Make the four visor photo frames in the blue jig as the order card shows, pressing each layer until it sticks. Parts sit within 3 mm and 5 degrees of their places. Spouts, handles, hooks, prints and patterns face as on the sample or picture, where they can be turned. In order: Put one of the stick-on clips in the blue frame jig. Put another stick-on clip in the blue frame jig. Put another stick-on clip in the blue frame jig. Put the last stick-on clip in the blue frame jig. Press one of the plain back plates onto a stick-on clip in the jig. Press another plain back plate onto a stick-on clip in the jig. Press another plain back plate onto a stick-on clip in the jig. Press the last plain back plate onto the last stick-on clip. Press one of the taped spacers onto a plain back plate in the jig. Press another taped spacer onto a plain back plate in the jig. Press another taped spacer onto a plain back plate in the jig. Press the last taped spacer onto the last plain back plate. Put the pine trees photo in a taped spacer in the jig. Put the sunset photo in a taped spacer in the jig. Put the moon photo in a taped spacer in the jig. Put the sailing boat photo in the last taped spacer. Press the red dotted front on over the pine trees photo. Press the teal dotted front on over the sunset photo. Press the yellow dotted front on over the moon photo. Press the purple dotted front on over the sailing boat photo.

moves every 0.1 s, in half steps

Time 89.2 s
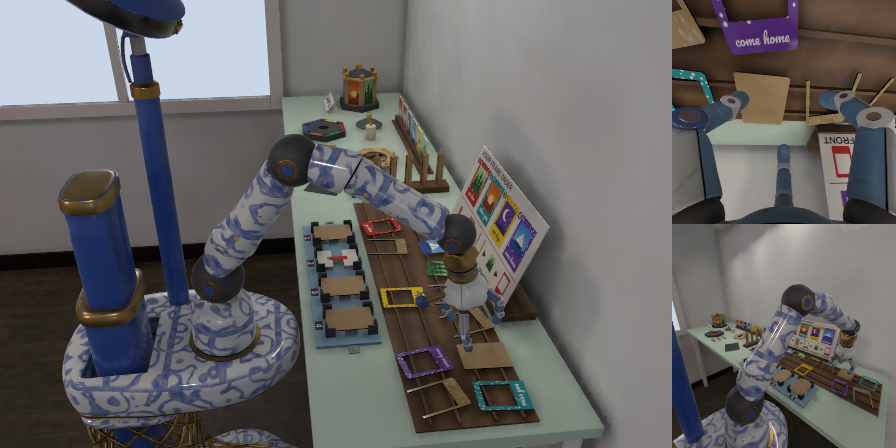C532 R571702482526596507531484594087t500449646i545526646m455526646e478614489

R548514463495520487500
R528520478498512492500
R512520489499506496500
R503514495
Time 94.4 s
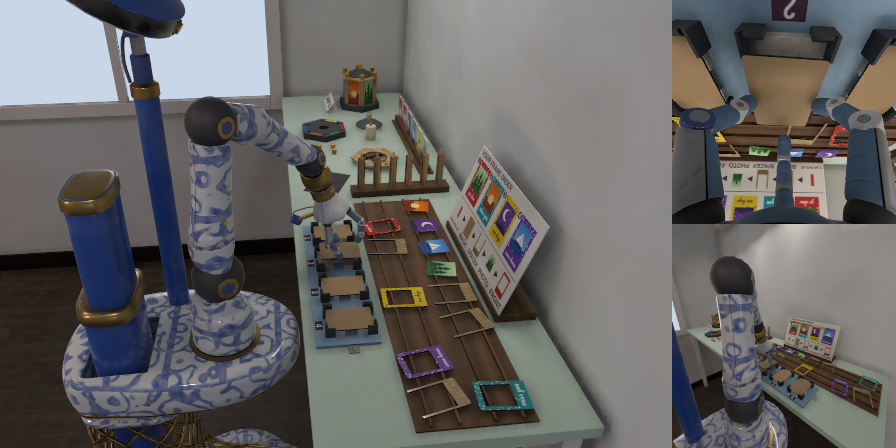C532 R503704566533594504533484593061t500458647i534524646m472517645e437601504

R494510501
hold
hold
hold
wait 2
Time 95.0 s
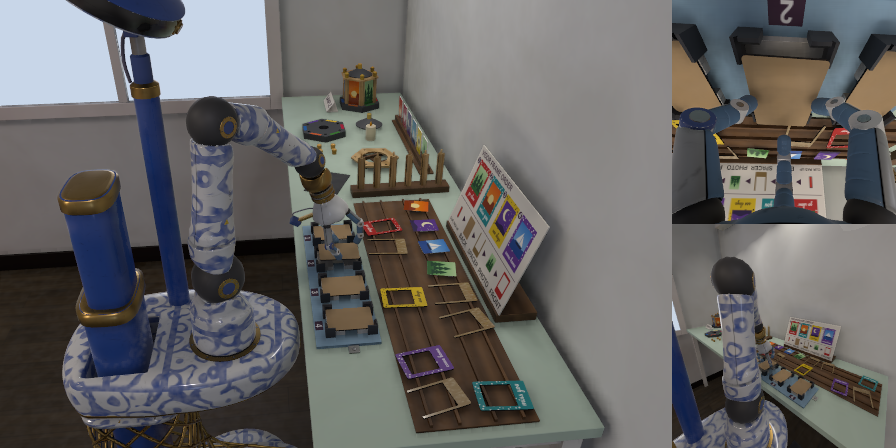C532 R503705566533594505533484593061t500458647i534524646m472517645e438601505

R501498494
hold
hold
hold
R493500497500498498500
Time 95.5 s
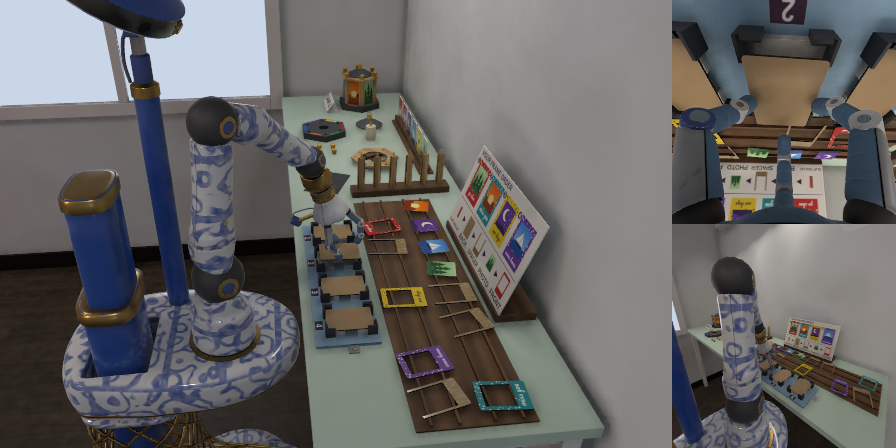C532 R503705566533594505533484593061t500458647i534524646m472517645e438601505

R489502496499496496500
R489504496
R495506497
R497512496
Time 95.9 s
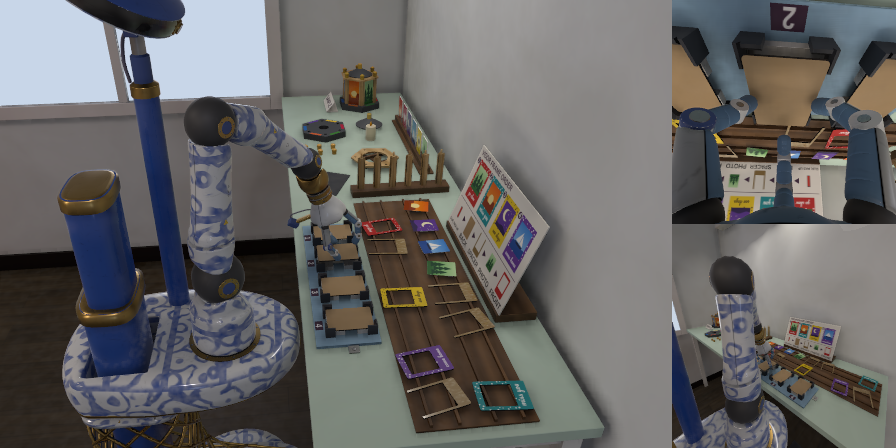C532 R502705566535594505531484594061t500458647i534524646m472517645e437601504

R497516496
R497516496
R499514496
R499512496
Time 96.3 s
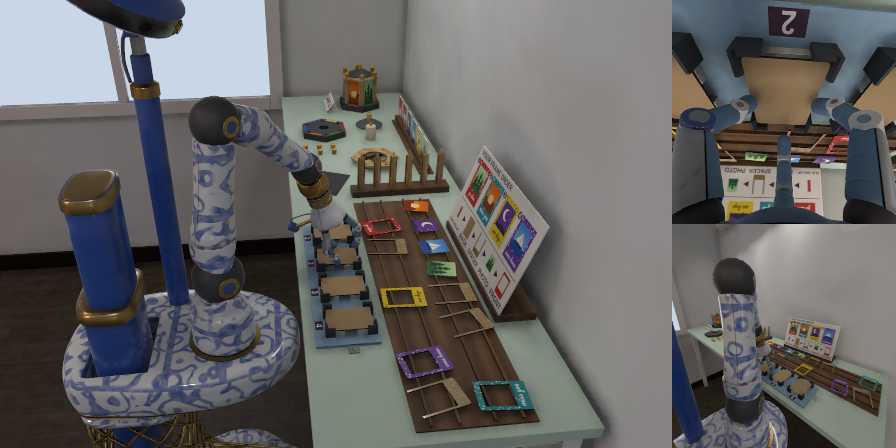C532 R502709566535594505531484594061t500458647i534524646m472517645e439601506

R499512496
R497510496
R499512496
hold
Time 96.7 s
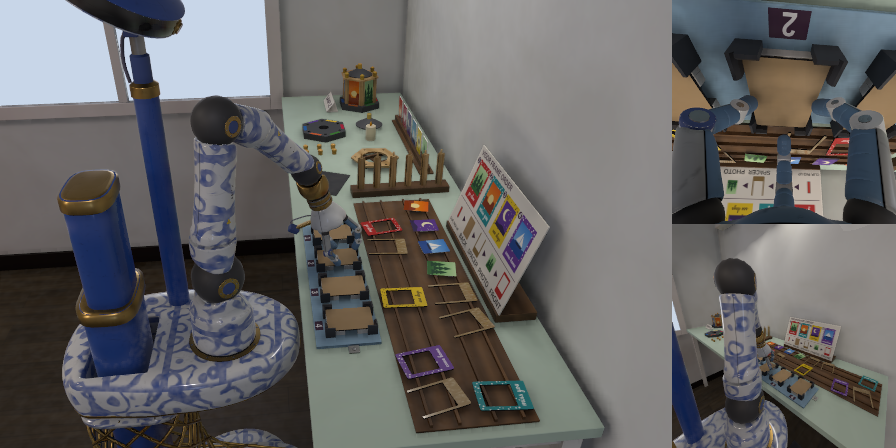C532 R502710566535594505530484594061t500459646i533525646m472517645e440601506

hold
R499504496t500505499i495493499m499500500
R499498496t500501500i500496500m494503501
R499496496t500496500i505499500m489506501
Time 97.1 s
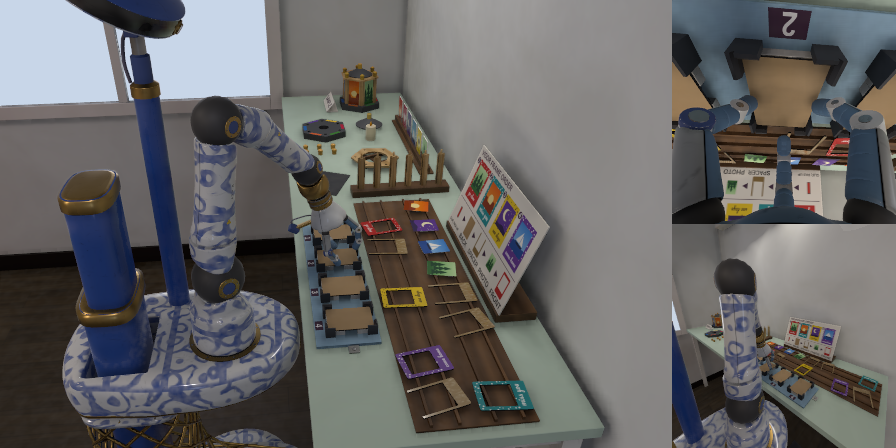C532 R502709566534594504531484594063t500458646i534524646m469518646e440601506

Rt500494501i507500501m488507501
Rt500494501i508500501
Rt500497500i505500500
R497498496i502500500
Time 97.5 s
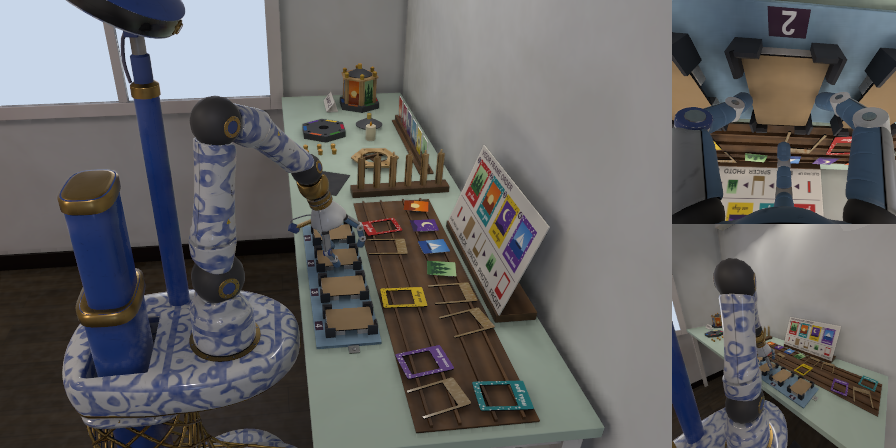C532 R502709566535594505531484594079t500453647i541523647m459524647e439601506

R497492496
R499484494
R508472490500494502500
R521468483501490506500t500497500i502502500m498501500
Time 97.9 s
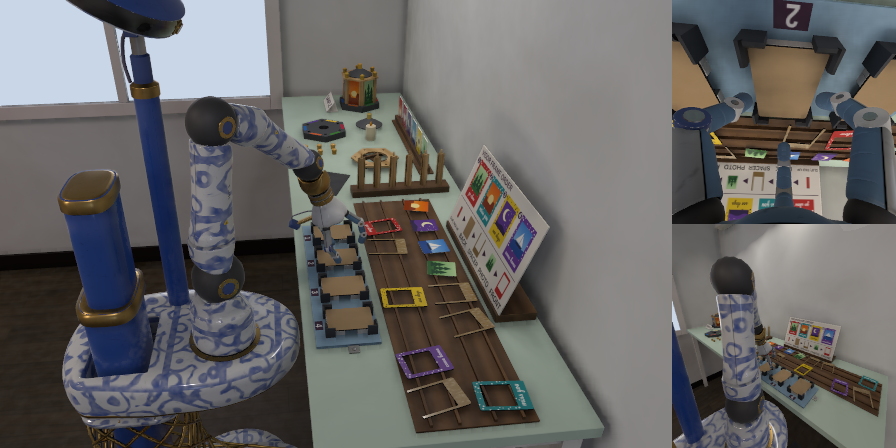C532 R503705565534594506528484595079t500453646i541524647m459524646e437601504

R543474471502480512500t500495500i504502500m496502500
R565486458504470518500
R587496445505460522500i502501500
R601498438503454524500
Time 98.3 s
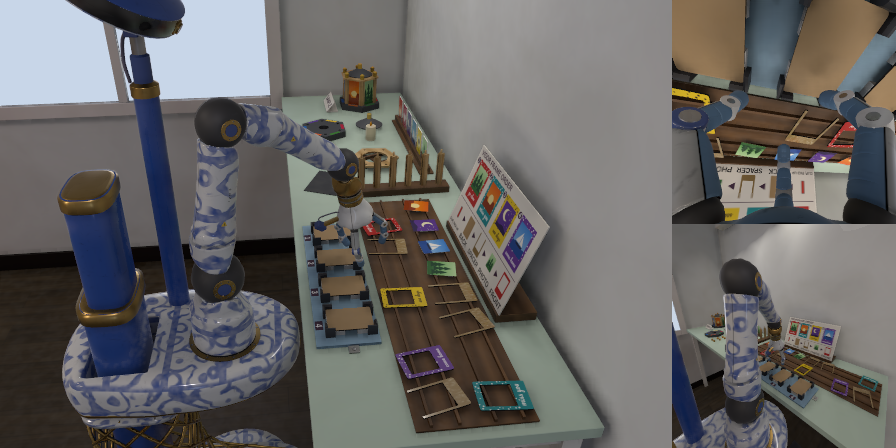C532 R517702557518597514509485598087t500448646i545525647m455526647e442601504

R609500436501450526500
R609502436499448527500
R609502436498448527500
R609502436495448526500e654574523
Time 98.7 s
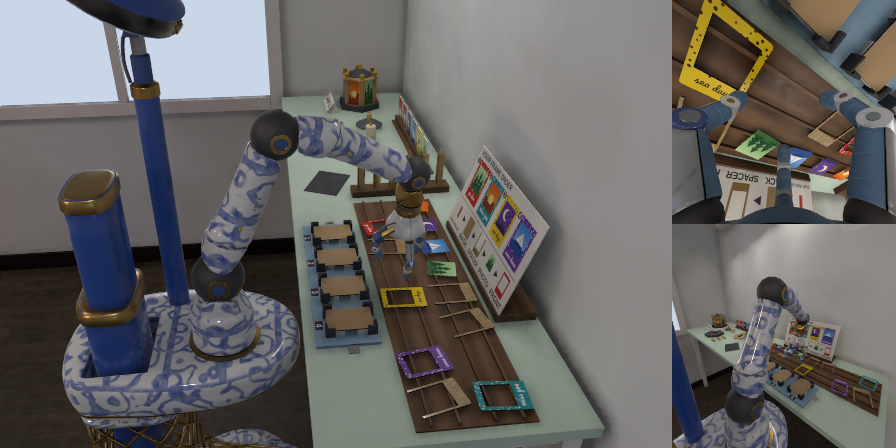C532 R540702544493599515477484596088t500448646i545526647m455526646e467608506

R608502439493450524500
R605504443490450522500
R593506448490456519500
R575510458489464515500
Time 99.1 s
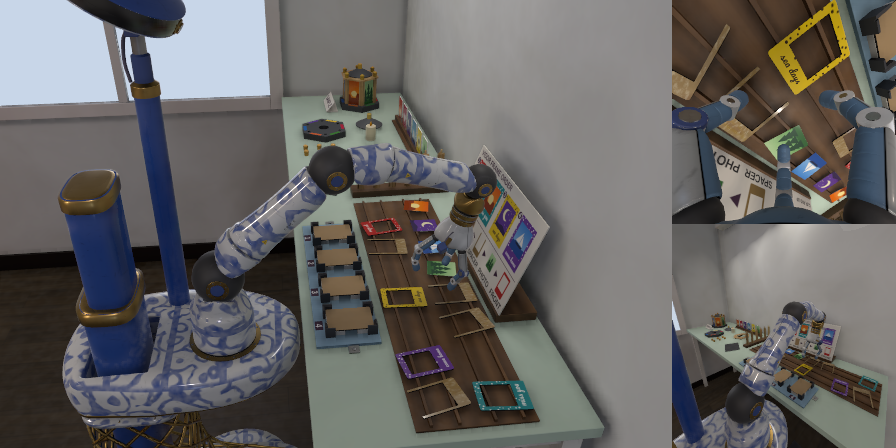C532 R561702532473596503449483585088t500448646i545526647m455526646e494627507

R549514469490474510500
R527520482493484506500
R509518492496492501500
R499514496
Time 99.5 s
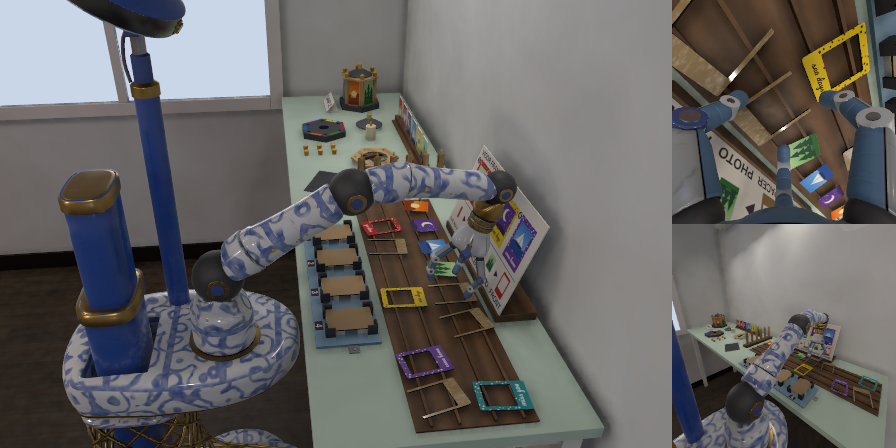C532 R566706529469595496442484580088t500448646i545526647m455526646e504640509

hold
R496504499500500500500
hold
hold
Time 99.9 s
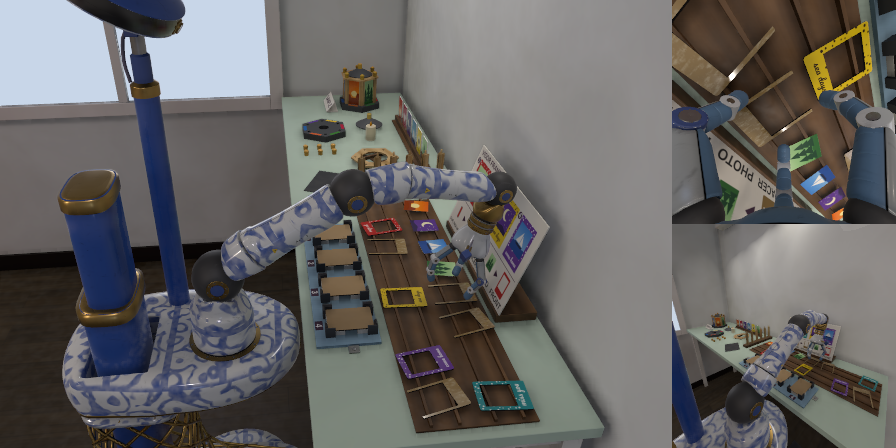C532 R566706529469595496442485580088t500448646i545526647m455526646e505640509

hold
hold
R493502497
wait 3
R495506497
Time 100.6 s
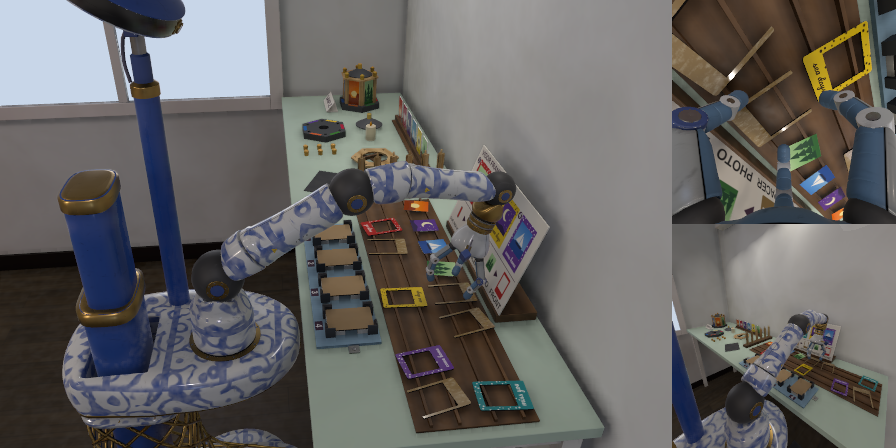C532 R566706529469595496442485580088t500448646i545526647m455526646e504640509

R495512497
R495520497
R497522496
R497520496
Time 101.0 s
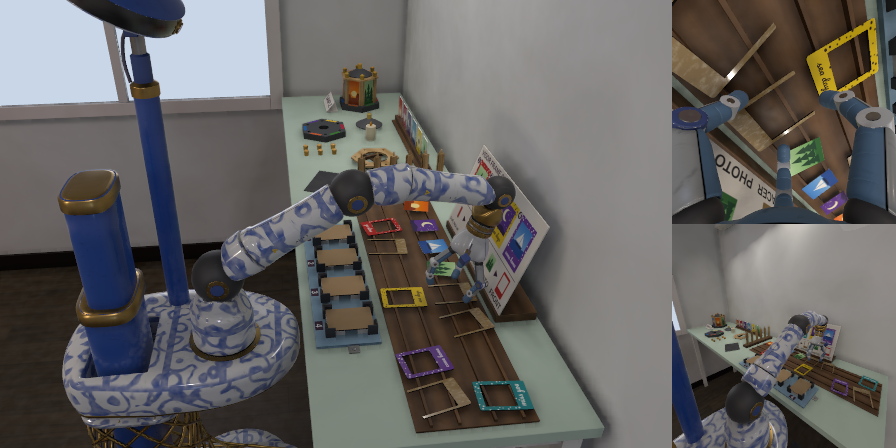C532 R566709529469595496442485580088t500448646i545526647m455526646e505641509

R495514497t500503500i497499500m503499500
R495508497t500509500i493496500m507496500
Rt500512500i490494500m511494500
Rt500504500i497498500m503498500
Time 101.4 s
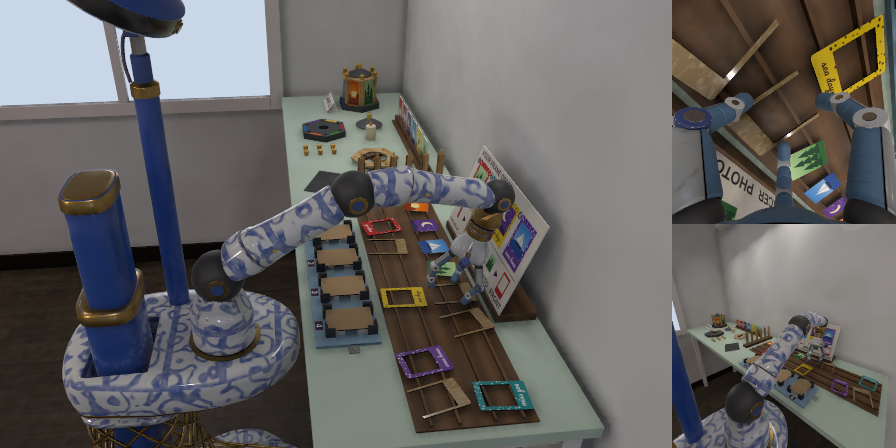C532 R567711529469595496442485580074t500455647i539523647m461523647e505641509

Rt500504499i494497499m506497499
Rt500507499i490494498m510494498
hold
hold
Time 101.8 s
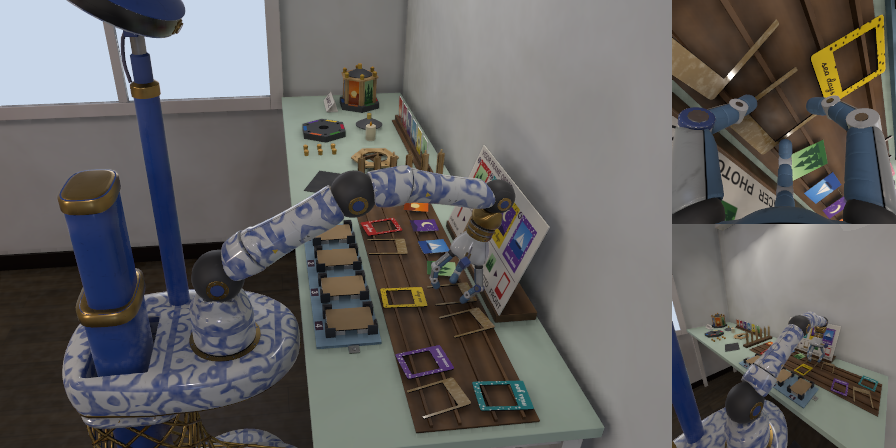C532 R567711529469595496442485580063t500458646i530517645m466523646e505641509

R495494497i498499500
R493484497500502500500
R486468503500510500500
R478460513500520500500
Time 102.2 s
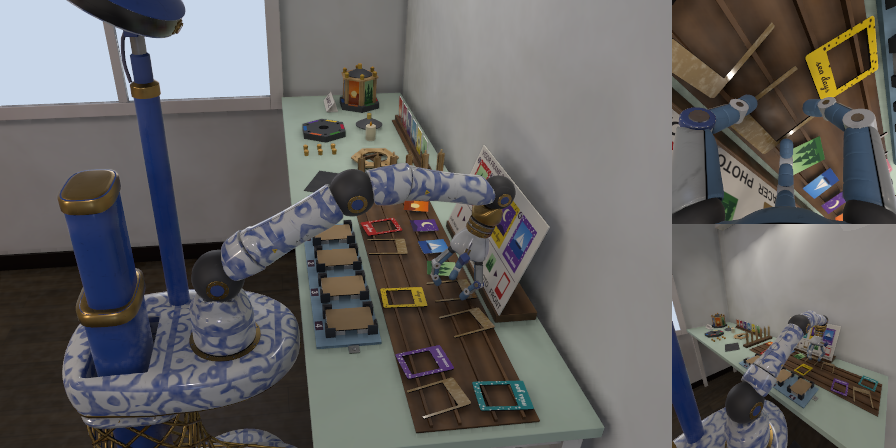C532 R566707529469595497444485582061t500458646i528516645m466523646e504640509

R465466528502540500500
R451476541502558500500
R436488554502578500500
R426496565500592502500
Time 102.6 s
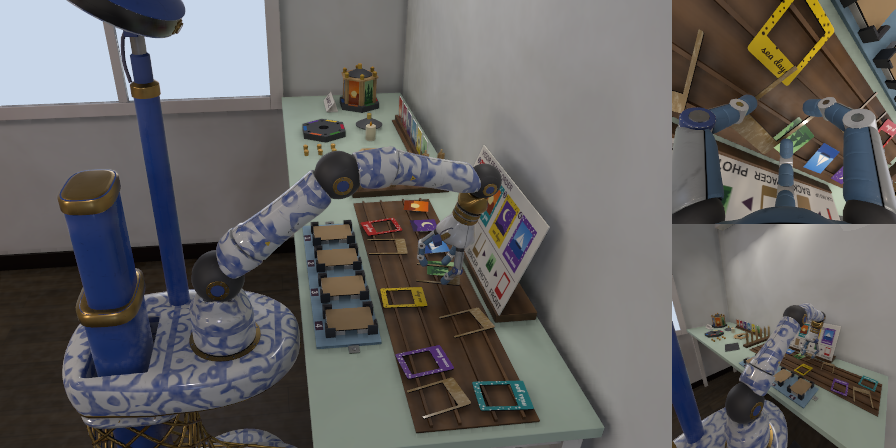C532 R557702539471595509479485597061t500458646i528516645m466523646e495628509

R422500567500600502500
R422500567502602502500
R420500568502602500500
R418500566502602500500
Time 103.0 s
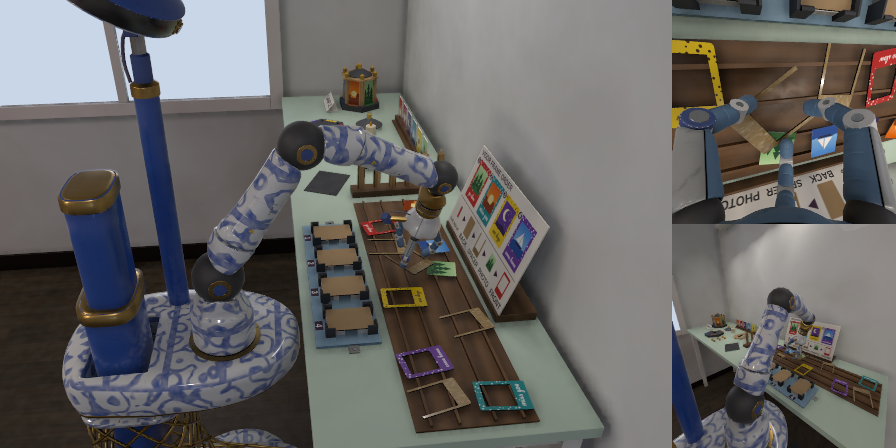C532 R542702554484595527549484586061t500458647i528516645m467523646e477613510

R418500566500602502500
R420500566500600502500
R420500566500600502500
R418500566502600500500
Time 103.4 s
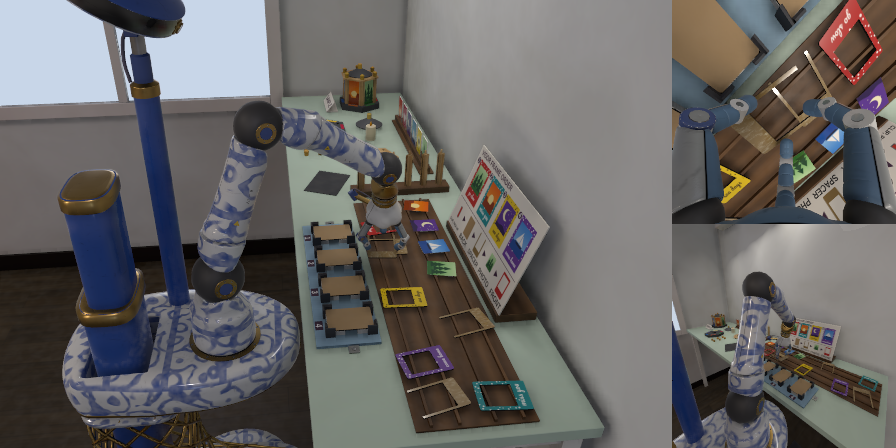C532 R526702569506595530593484532061t500458647i528516645m467523646e456605511

R423500563502596500500
R427500560500592502500
R427500560500590502500
R425500561500590500500
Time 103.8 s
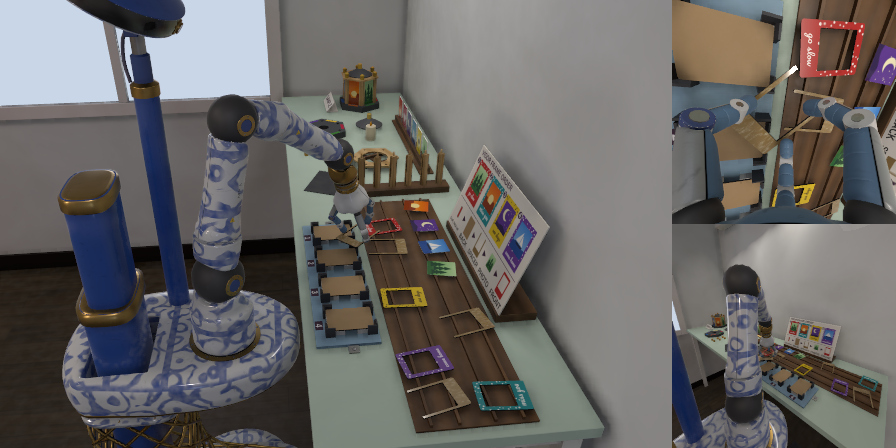C532 R511702582524595521593484467061t500458647i528516645m467523646e445603513

R428502558502586500500
R437502552502578500500
R449504539500562500500
R465510526500544500500
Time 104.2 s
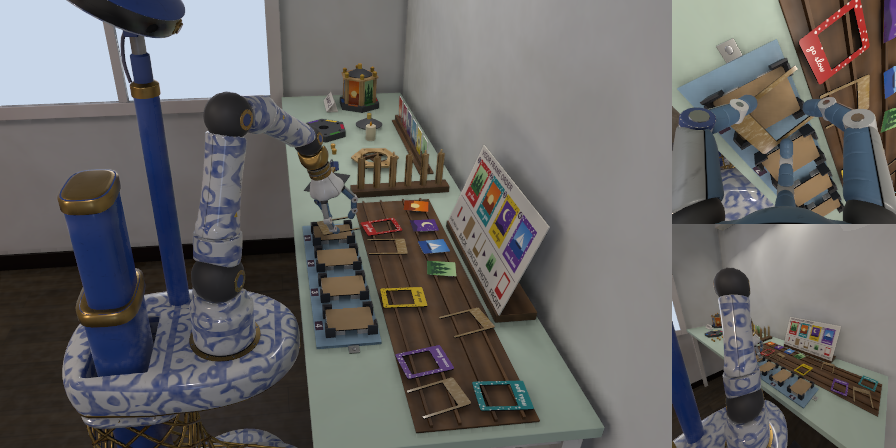C532 R498702593532595506563484424061t500458647i528516645m467523646e443604521

R480514512500524500500
R493512504
R496506499502502500500
hold
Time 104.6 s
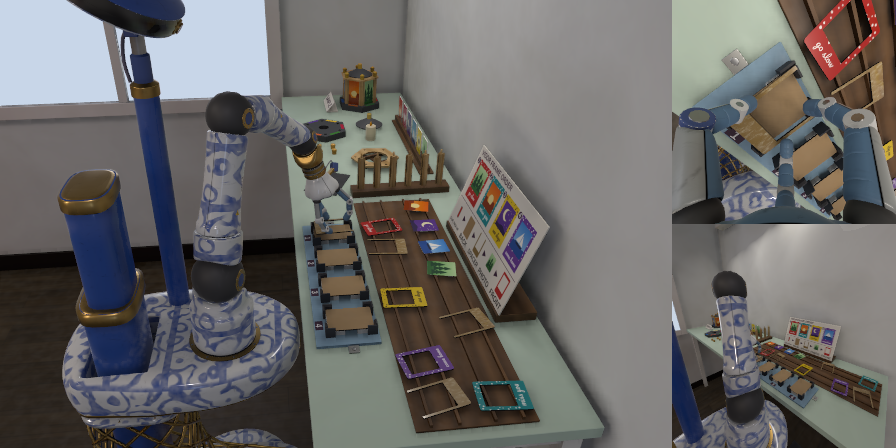C532 R496705595532595503554484417061t500458647i528516645m467523646e442605525

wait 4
R499500496
hold
hold
hold
R497504495500504502500
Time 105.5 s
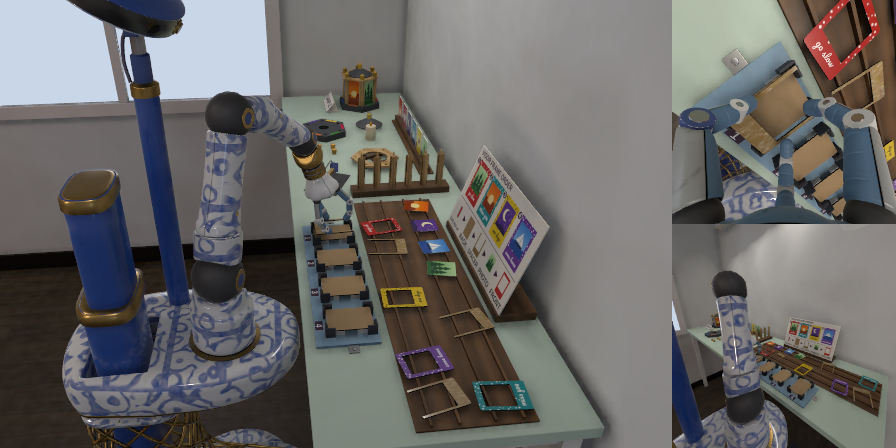C532 R496705595532595503554484417061t500458647i528516645m467523646e442605525

R494508493503506504500
R494512493
R497514495
R497516496
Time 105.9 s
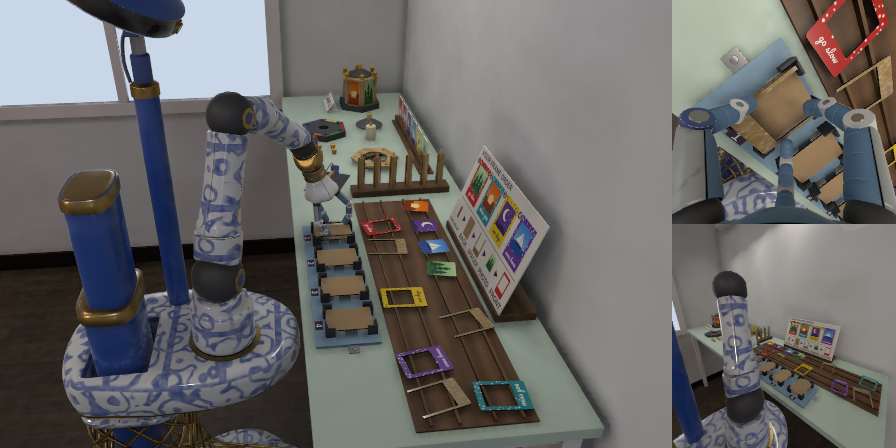C532 R496707594531595503552486416061t500458647i528516645m467523646e443605525

R497514496
R497512496
R499512496
R499510496e504518540
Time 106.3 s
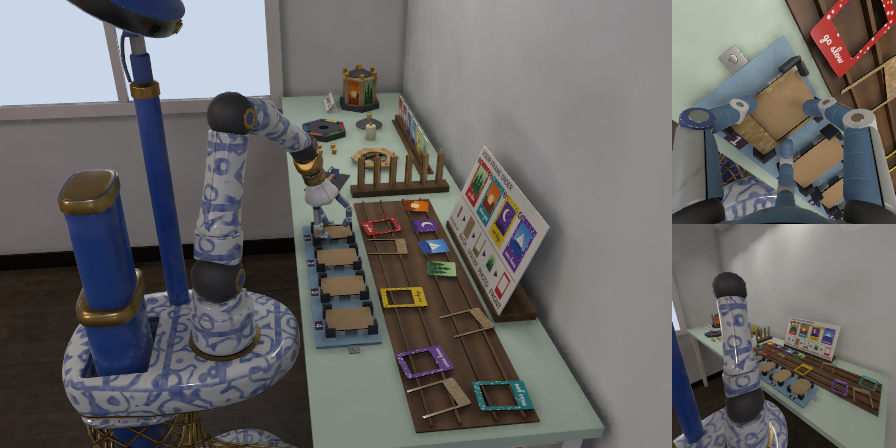C532 R496709595530595504552486416061t500458646i528516645m467524646e443606526

R499512496
hold
hold
R499504496m506493499
R499498496t500503500i503502501m503495500
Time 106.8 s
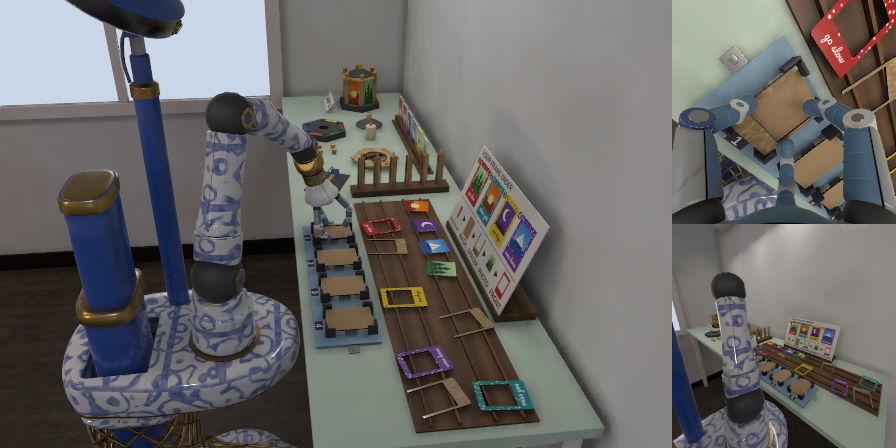C532 R496709595530595504552487416061t500458646i528516645m467524646e442606526

R499496496t500498500i509505501m497498500
Rt500495500i512507501m493500500
Rt500494500i510506501m492501500
Rm494501500
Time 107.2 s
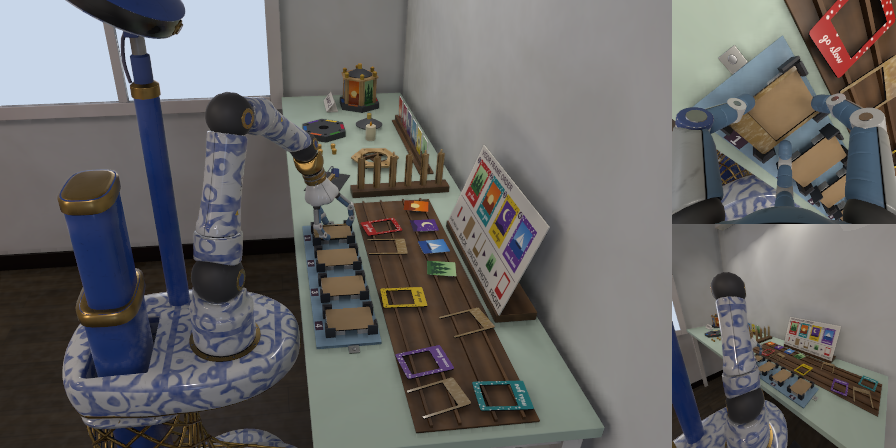C532 R496709594530595503552486416074t500454646i538522646m462524646e442606526

Rt500498500
hold
R497494496
R499484496500498500500
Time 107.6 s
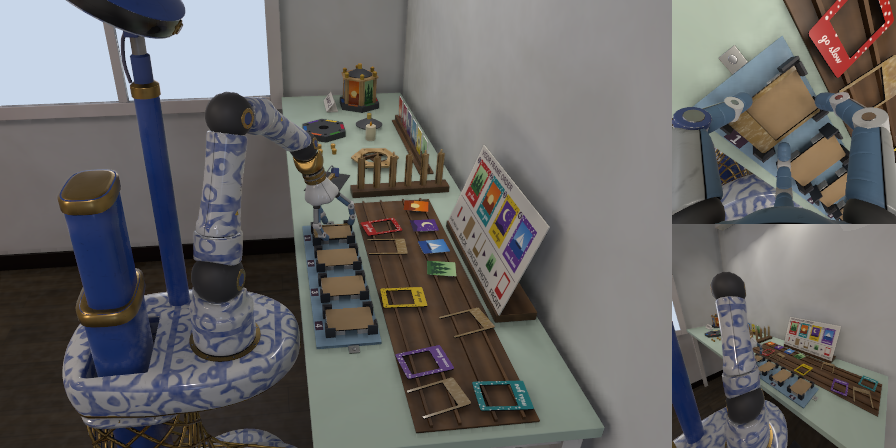C532 R496708594530595503552486416079t500452646i541524647m459524646e442606526

R504474489500490500500
R514472477500480500500t500497500i503502500m497501500
R526478458500462500500t500496500i504502500m496502500
R541490440500444500500i504502500
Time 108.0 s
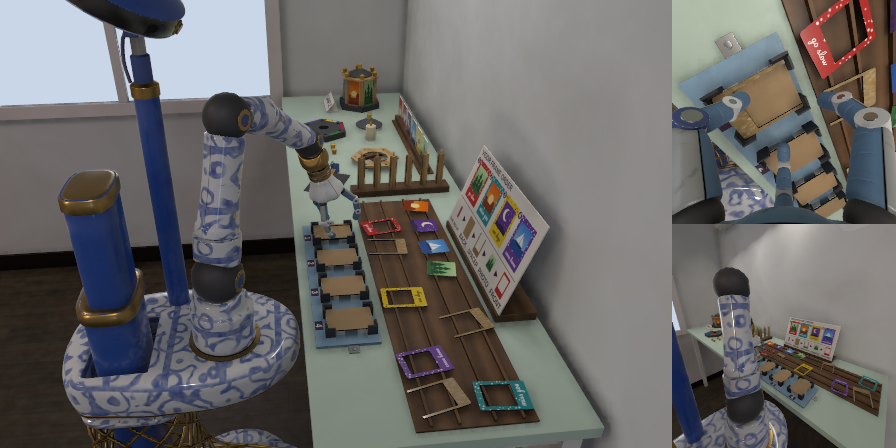C532 R500703589529595509568486428084t500449646i543525647m456525646e442604519

R555496423500426500500
R564500413500416500500
R567500412500412498500
R566500415500412498500
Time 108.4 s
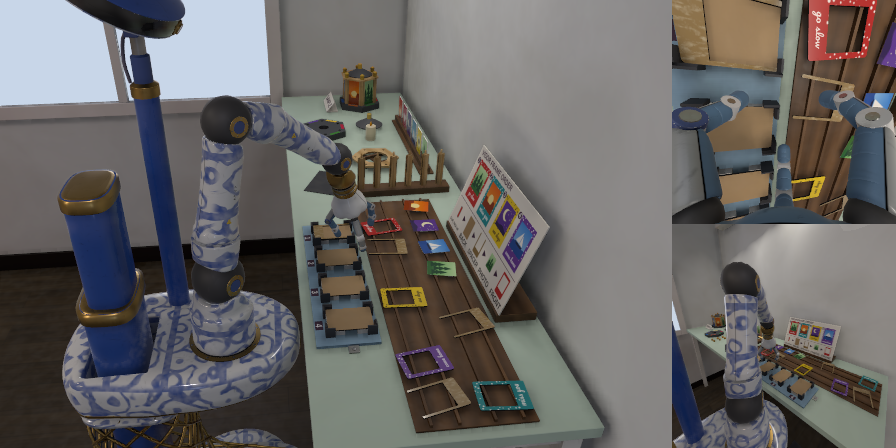C532 R513703573520595523596485478087t500448646i545526647m455526646e444602509

R567500412500410498500
R573500409502404498500
R574502407502402498500
R574502407500400498500
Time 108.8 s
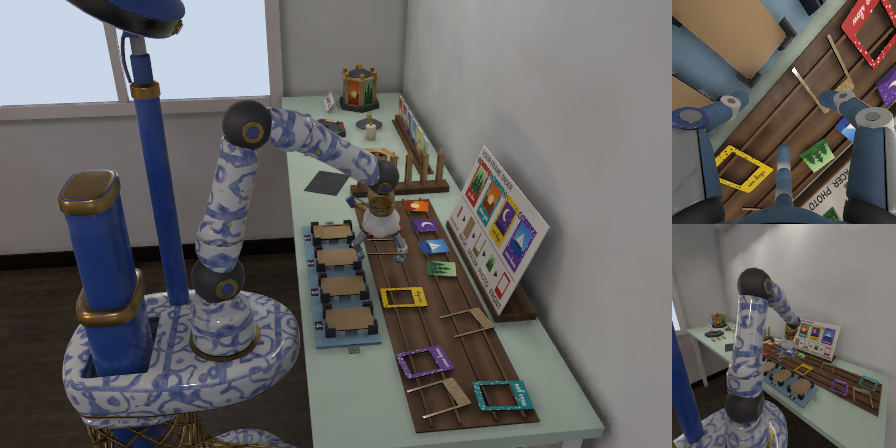C532 R528702554501595531589485543087t500448646i545526647m455526646e454604508

R574502407500400498500
R574502407500400498500
R574502407500402498500
R573504409500402498500
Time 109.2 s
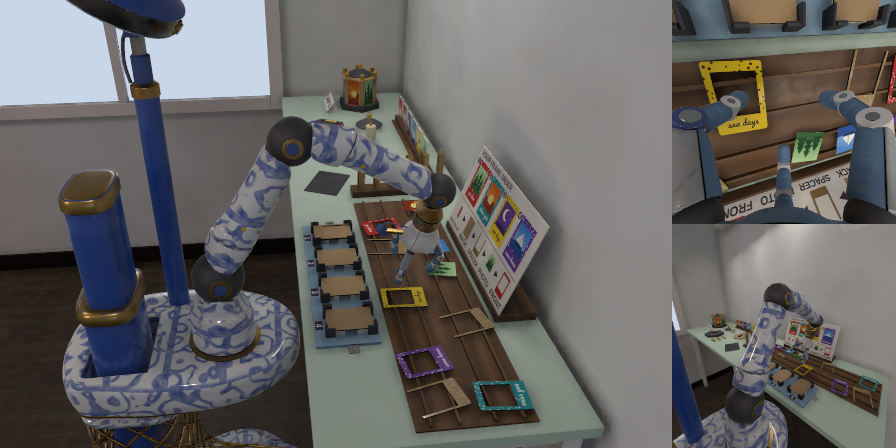C532 R543702535481595524539484591087t500448646i545526647m455526646e474612508

R571504411500402500500
R571502411500402500500
R571502411500402498500
R570502414500402498500
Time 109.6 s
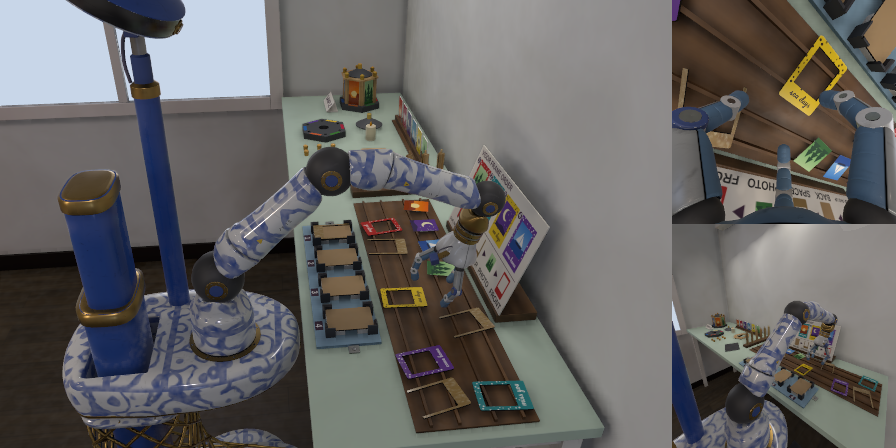C532 R558702517469595507471484594087t500448646i545526647m455526646e493626504

R561504422500410498500
R551506432500422498500
R538512447500442498500
R524518466500462498500
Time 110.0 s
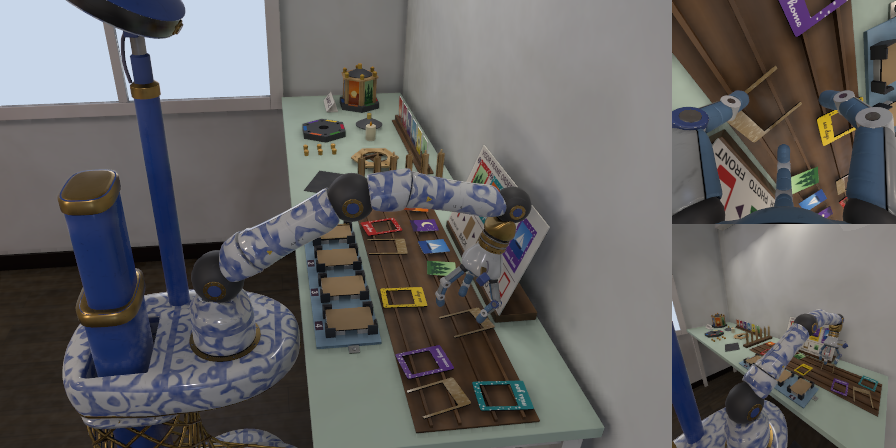C532 R568704503469595492430483569087t500448646i545526647m455526646e504638500

R511518483498478498500
R503514493
R498510498500498498500
R495506497
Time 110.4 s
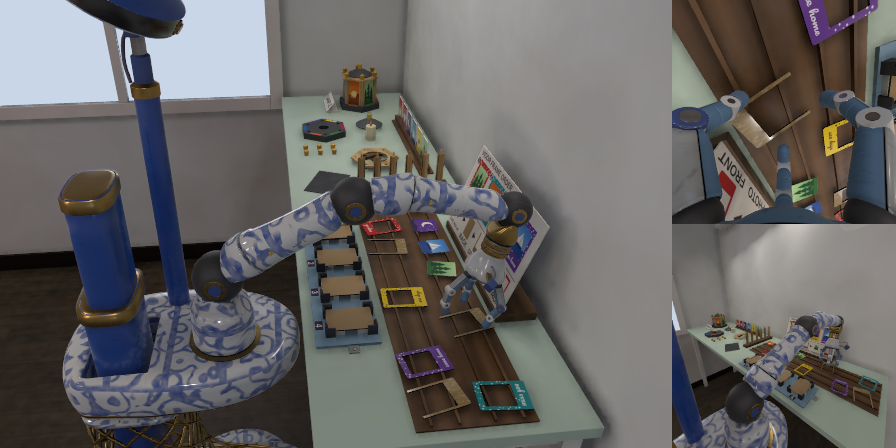C532 R570706502471595489425484565087t500448646i545526647m455526646e505640501

hold
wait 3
R496502499
hold
R496502499
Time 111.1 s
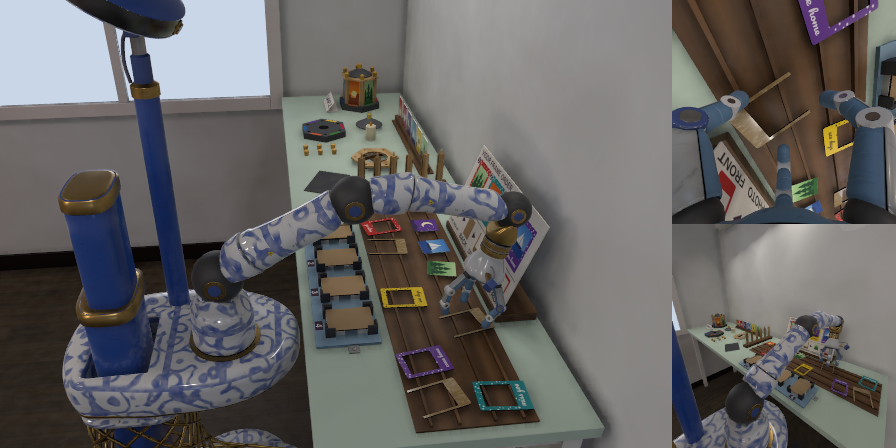C532 R570706502471595489425484565087t500448646i545526647m455526646e505640500

hold
hold
R495506497
R495512497
R495520497
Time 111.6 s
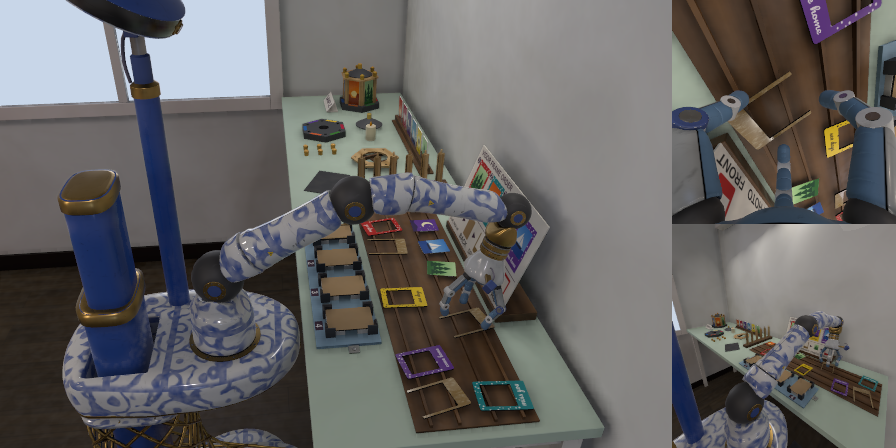C532 R570708502471595489425485565087t500448646i545526647m455526646e505640501

R495524495500502500500
R495520495
R497512496t500503500i498499500m503499500
R498508498t500509500i493496500m508496500
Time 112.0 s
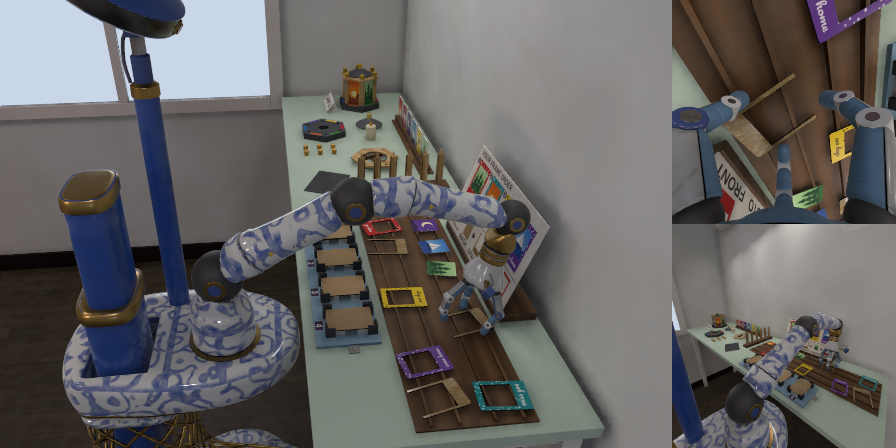C532 R570711502471595489426484565085t500450646i544525647m456525646e505641500

Rt500512500i490494500m511494500
Rt500510500i490494500m509494500
R495502497t500503500i495497499m505497500
Rt500505499i494497498m507495499
